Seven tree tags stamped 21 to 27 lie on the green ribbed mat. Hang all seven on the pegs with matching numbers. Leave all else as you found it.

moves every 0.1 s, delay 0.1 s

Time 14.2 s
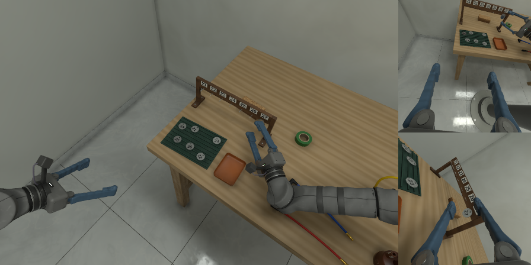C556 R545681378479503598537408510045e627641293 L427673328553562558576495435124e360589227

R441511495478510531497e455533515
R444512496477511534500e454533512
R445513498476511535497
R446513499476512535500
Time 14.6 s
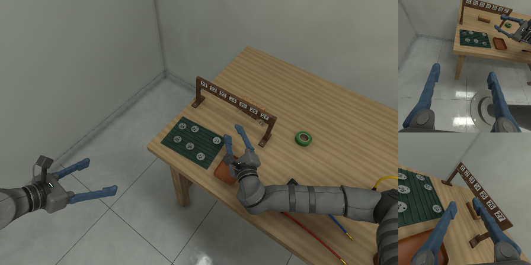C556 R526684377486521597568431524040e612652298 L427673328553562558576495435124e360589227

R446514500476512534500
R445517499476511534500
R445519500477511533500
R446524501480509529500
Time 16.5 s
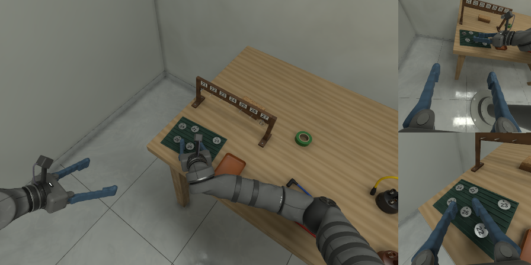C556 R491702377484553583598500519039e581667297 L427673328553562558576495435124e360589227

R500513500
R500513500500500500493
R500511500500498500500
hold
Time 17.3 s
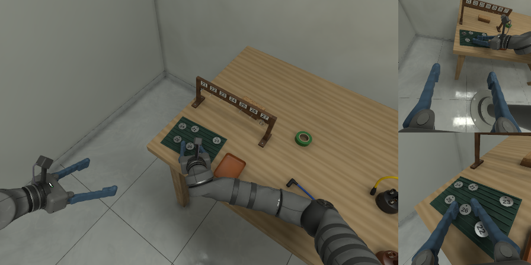C556 R491705377483552584598500521031e582667297 L427672328553562558576495435124e360589227

R501507500
R501504500
R501497500
R502489500
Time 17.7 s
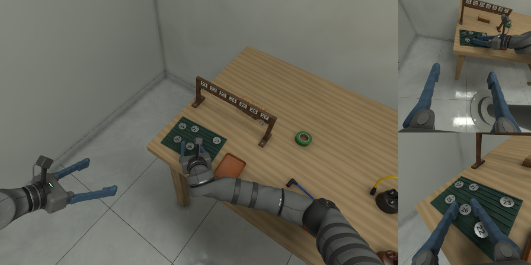C556 R491706377481552583598500522031e582667297 L427672328553562558576495435124e360589227

R506479500500499498500
R512470500503499495500
R525466500508496488500
R537465500514493480500
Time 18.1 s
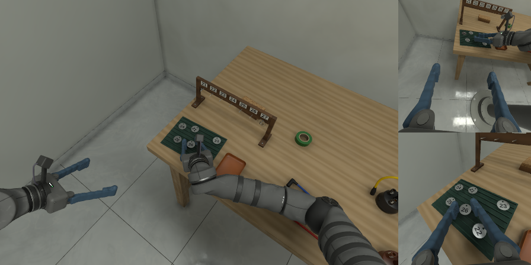C556 R493699377482552584597497523031e586665299 L427673328553562558576495435124e360589227

R546469500519491473500e540479506
R548474500522490469500
R548479501523490467500
R548482502523490466500
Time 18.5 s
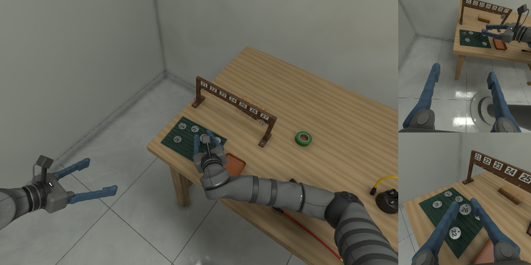C556 R508689377487538592589463528031e600657300 L427673328553562558576495435124e360589227

R549484502523490466500
R549486503523489467500
R549487503523489467500
R550488505522489468500
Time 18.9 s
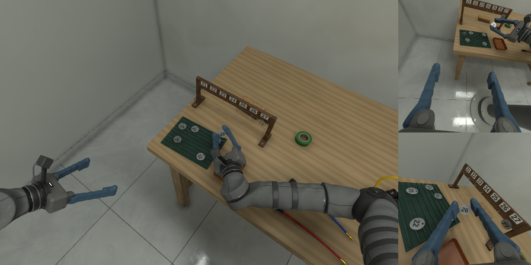C556 R524683378486517597564426522031e614648299 L427672328553562558576495435124e360589227

R551490508519491471500e538465492
R551491511516493476500e535467491
R542494513511495484500e526474493
R530496512
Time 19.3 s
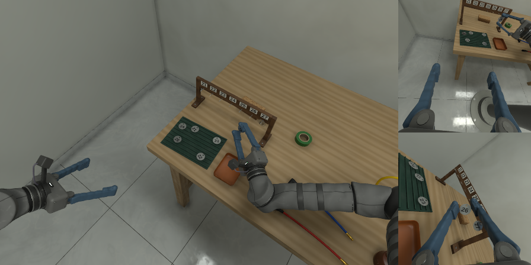C556 R540680381479502598535407509031e626638296 L427673328553562558576495435124e360589227

R516498508
hold
hold
hold
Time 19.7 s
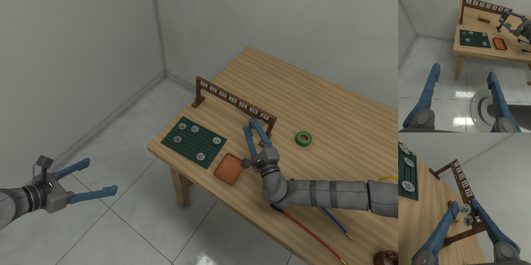C556 R546679383477499597530405507031e628636295 L427673328553562558576495435124e360589227

hold
hold
R500500500
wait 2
R498500503
R496501505
R494501508
R495501508
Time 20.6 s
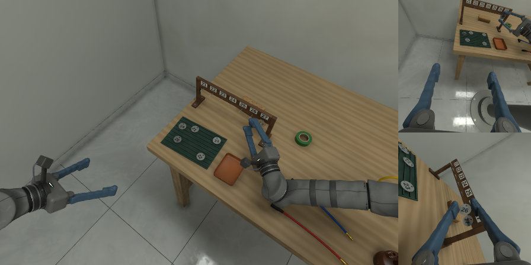C556 R546679384477499597530405507031e627636296 L427673328553562558576495435124e360589227

R497501508
R500501507
R501501506
R503501505
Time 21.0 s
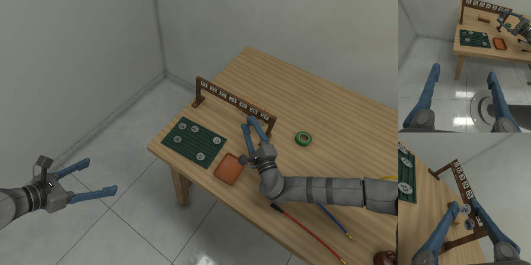C556 R545680387477499597530405507031e625636297 L427673328553562558576495435124e360589227

R504501506
R505502507
R505502507
R505502506
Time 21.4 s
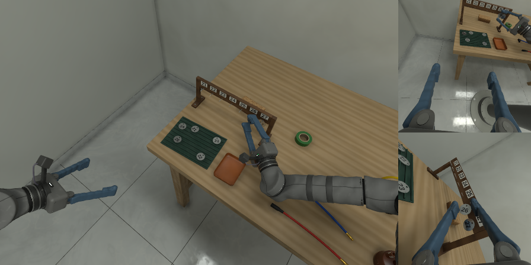C556 R546680389477499597530405507031e625636297 L427673328553562558576495435124e360589227

hold
hold
hold
hold
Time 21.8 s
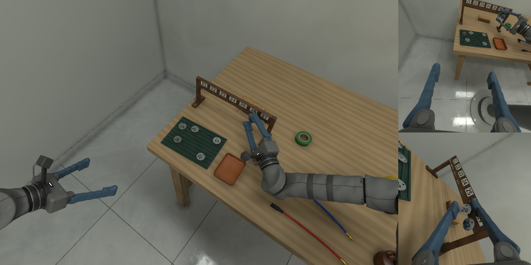C556 R547681390477499597530405507031e625636297 L427673328553562558576495435124e360589227

R500500500500500500508
hold
hold
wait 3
R500500500500500500515
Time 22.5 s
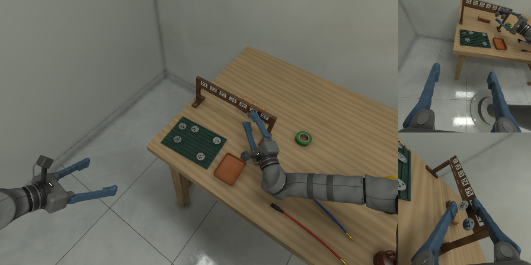C556 R547681390477499597530405507039e625636297 L427673328553562558576495435124e360589227

hold
R500501500
hold
hold
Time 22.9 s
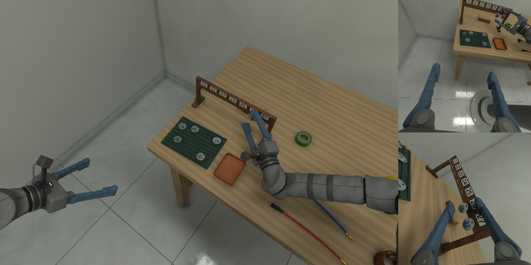C556 R547681390477499597530405507054e625636297 L427673328553562558576495435124e360589227

R499500498
R496500496
R494501492
R487501488500500500497
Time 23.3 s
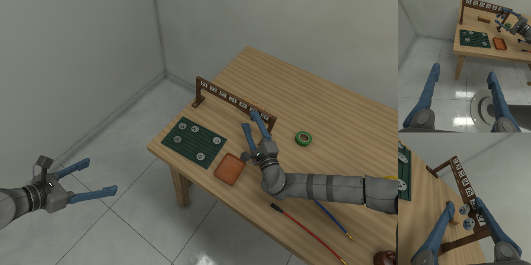C556 R546681389477500597530405507054e625636297 L427673328553562558576495435124e360589227

R477502486499501501500
R462503486495502507494e478516509
R447505488489505516500e465524513
R439507492484508524500e456530514
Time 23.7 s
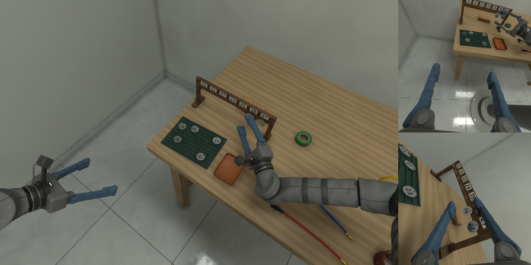C556 R538682385478502598534406509048e620641299 L427673328553562558576495435124e360589227

R437509495479510530497e451533511
R440510498477511533494e449532509
R442511499476511534500
R443512500476511535500
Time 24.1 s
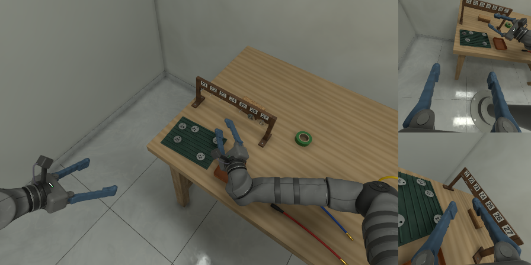C556 R518684384486518597564427523042e603651303 L427673328553562558576495435124e360589227

R443513501476511535500
R442515502476512535496
R441516502476512535500
R442520502478510531500
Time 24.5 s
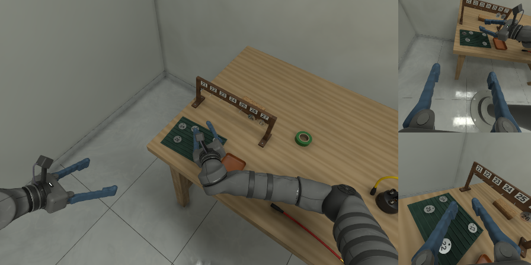C556 R499689384487539591590466527038e585659303 L427673328553562558576495435124e360589227

R444524502482508526500
R453526502488505518500
R467524502493503510500
R483518502
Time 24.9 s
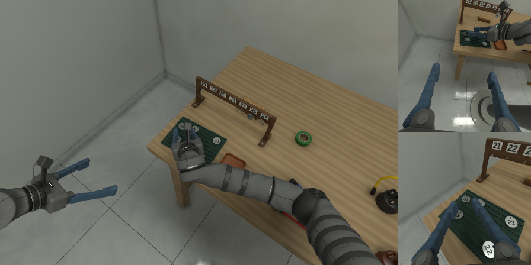C556 R481697385482552583597498522038e570662302 L427673328553562558576495435124e360589227

R493511501
hold
hold
hold
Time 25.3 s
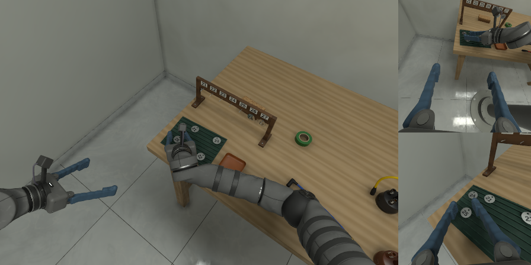C556 R478700385482553583598500521038e568663302 L427673328553562558576495435124e360589227

hold
hold
hold
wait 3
R501505500500502500500
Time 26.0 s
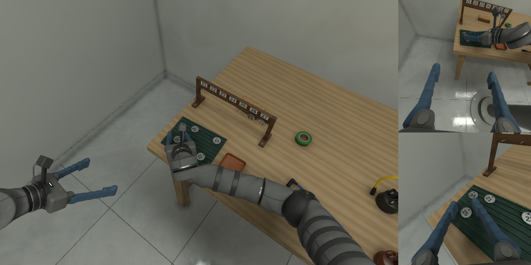C556 R478700385482553583598500522038e568663302 L427673328553562558576495435124e360589227

R501510499500504500500
R500513499500505500500
R500513500500505500497
R500513500500502500500
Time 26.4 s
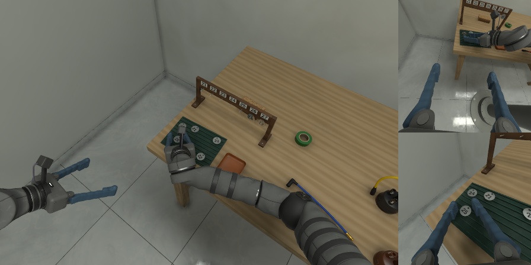C556 R478704385486553583598500517038e565664300 L427673328553562558576495435124e360589227

R501513500500500500494
R500510500500498500500
R500510500500498500491
R500508500499497500500
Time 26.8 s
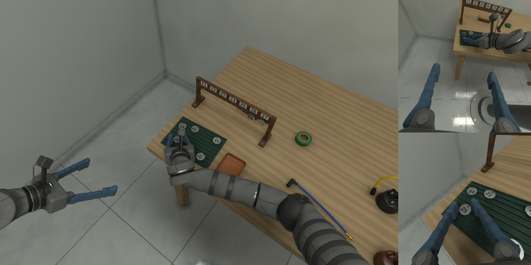C556 R478705385485552584598500518032e565665300 L427672328553562558576495435124e360589227

R501508500499497500500
R501509499499497500497
R501509500
R501507500
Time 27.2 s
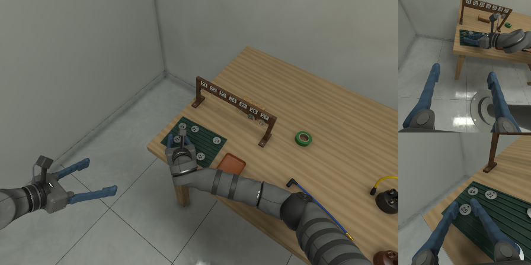C556 R478705385482552584598500522031e567664300 L427672328553562558576495435124e360589227

R501504500
R501497500
R502489500
R505479499500500498500
